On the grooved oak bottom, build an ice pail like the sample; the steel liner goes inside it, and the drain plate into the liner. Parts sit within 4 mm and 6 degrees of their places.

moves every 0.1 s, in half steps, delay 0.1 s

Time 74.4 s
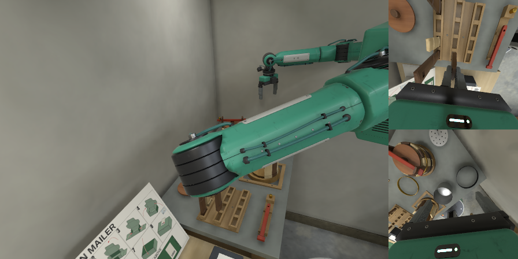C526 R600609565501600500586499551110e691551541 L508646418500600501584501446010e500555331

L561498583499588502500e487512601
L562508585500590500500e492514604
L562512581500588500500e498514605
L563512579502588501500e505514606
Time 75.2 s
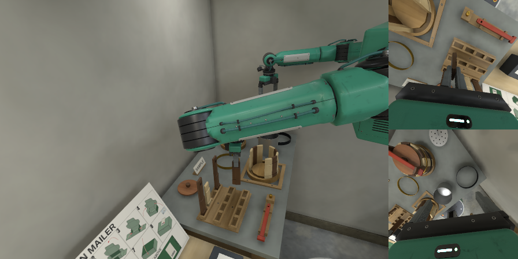C526 R601609565501600500586499551110e691550541 L534647454500600500468500405010e499558374

L562510581501588498500
L560510580502590501500
L558510579502590501500
L558514576502586501500
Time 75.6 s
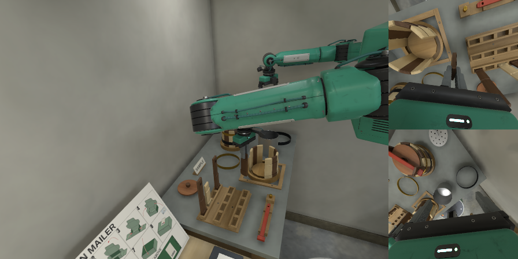C526 R601609565501600500586499551110e691551541 L548650472501600500416501446010e506559396

L543520556502562501500
L524526528500536500500
L509520509500516500500
L503510499
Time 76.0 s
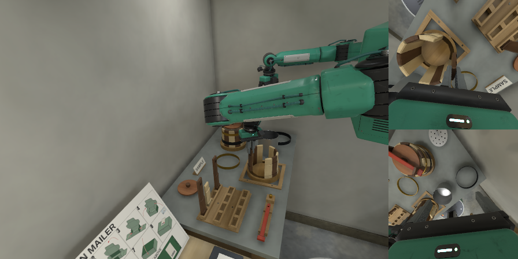C526 R601609566500600500586500551110e691551541 L557655485500600500400500492010e515562410

hold
hold
hold
hold
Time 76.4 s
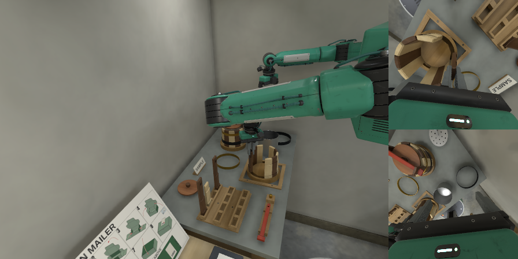C526 R601609565501600500586499552110e691551541 L558656486500600500400500494010e515563411

hold
L498496495
L496496494
hold
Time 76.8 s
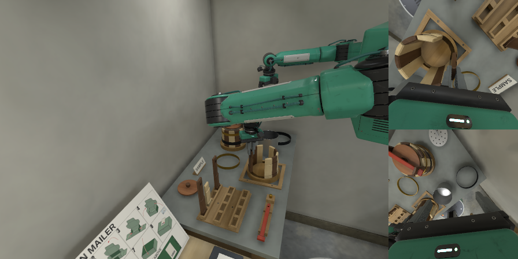C526 R601609565501600500586500551110e691551541 L558656486500600500400500494010e515563411

hold
hold
L505500503
L508504506
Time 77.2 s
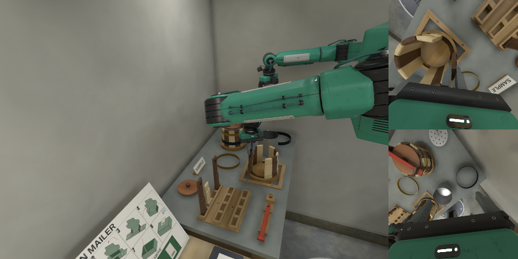C526 R601609565501600500586500552110e691551541 L557656486500600500400500494010e515563411

L507508504
L503512499
L499516497
L499518497
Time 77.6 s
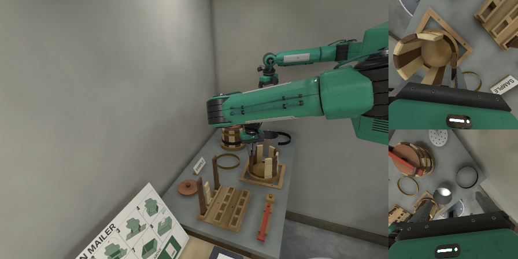C526 R601609565501600500586500551110e691551541 L558659487500600500400500494010e517565412

L500516496
L500512496
L497504496
L497500496
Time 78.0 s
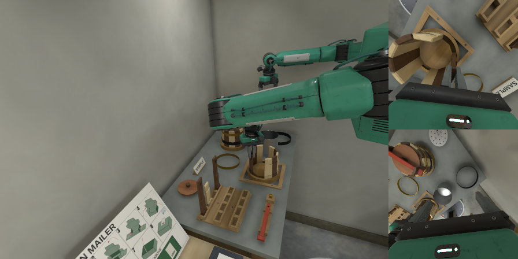C526 R601609565501600500586500551110e691551541 L559662487501600500400501494010e518566412

hold
hold
L499500497499500502524
hold
hold
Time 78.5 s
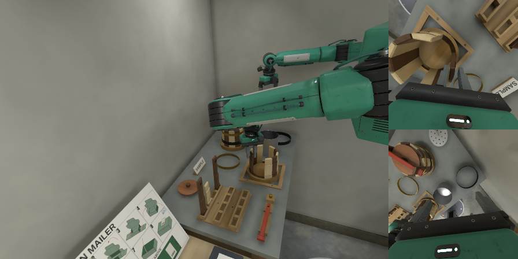C526 R601609565501600500586500551110e691551541 L558662487501600500400501493033e518566412

hold
L500484496
L498460495502498501500
L483440485503480499500
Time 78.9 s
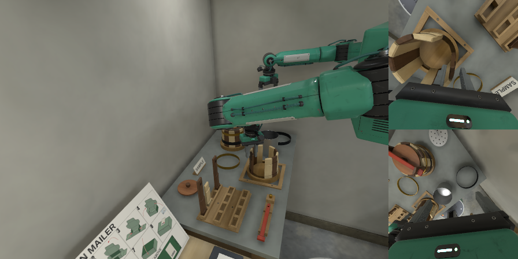C526 R601609565500600500586500552110e691551541 L558660487500600500400500493034e517566412

L462430465501454498500
L443436449500432500500
L435456442500422500500
L432470440500418500500
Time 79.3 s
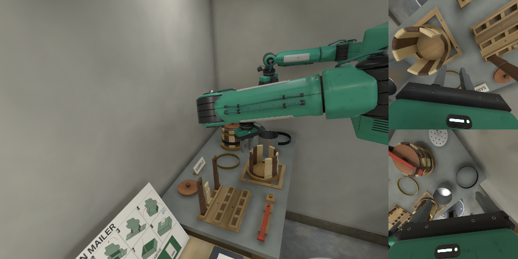C526 R601609565500600500586500552110e691551541 L549646479500600501410500456034e509558403

L433472439498416499500
L433472439501414498500
L433472441500416500500
L432474440500416500500e479484431
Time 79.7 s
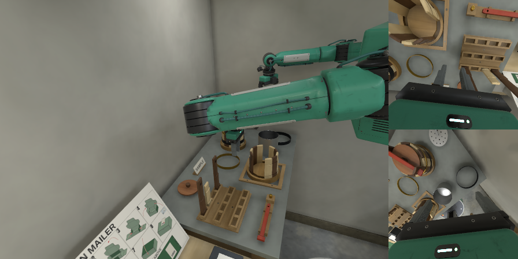C526 R601609565501600500586500551110e691551541 L533640466500600501456501410034e501555385

L430472440500414500500
L433478439500416500500
L433488439500416500500
L432506440500416500500
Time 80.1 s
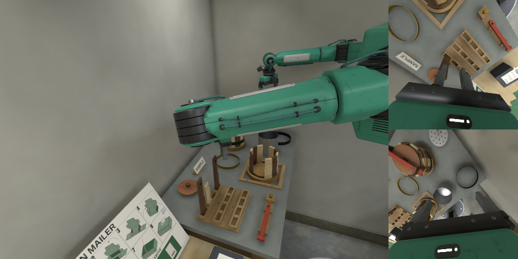C526 R601609565501600500586500551110e691551541 L518635453500600501519501402034e497552368

L431524442500416500500
L433538441500416500500
L433544441500418500500e503512454
L448542453500434500500
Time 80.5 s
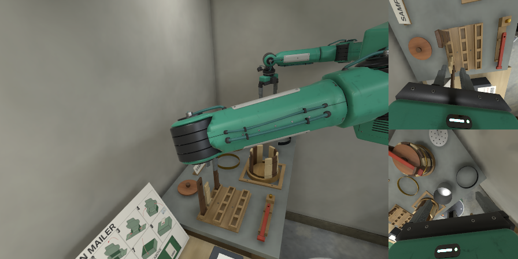C526 R600609565501600500586499551110e691551541 L502642441500600501575500434034e496554353

L469540473500462500500
L488530487500484500500
L499512497
L503502499
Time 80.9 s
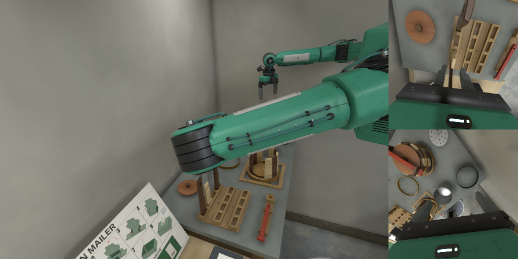C526 R600609565501600500586499551110e691551541 L496650435501600501590500456034e497557349

hold
hold
hold
hold
hold
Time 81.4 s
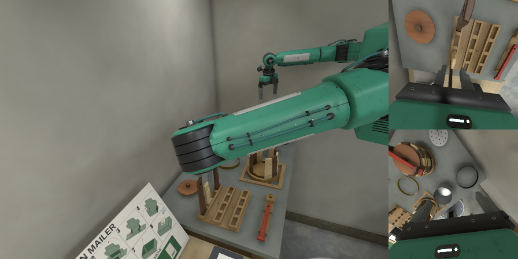C526 R600609565501600500586499552110e691551541 L496650435501600501589500455034e497557349

L502498501
L504498502
hold
hold
hold
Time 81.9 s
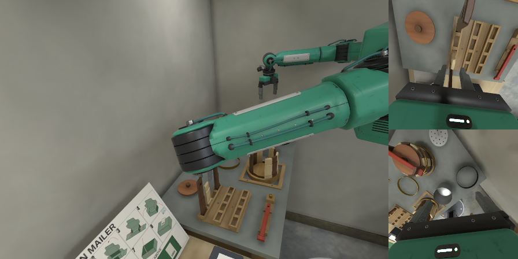C526 R600609565501600500586499551110e691551541 L496650436501600501589500455034e497557349

L503518499
L503538499
L503544499
L503538499501500503466
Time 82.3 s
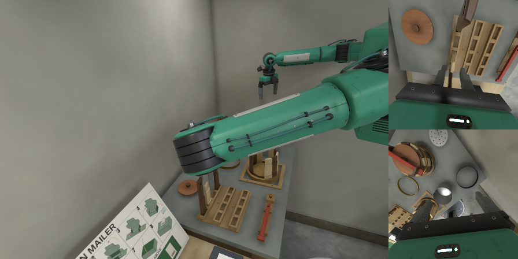C526 R600609565501600500586499551110e691551541 L496655436501600501589500455034e497559350

L503524499
L501506498
hold
L502494496
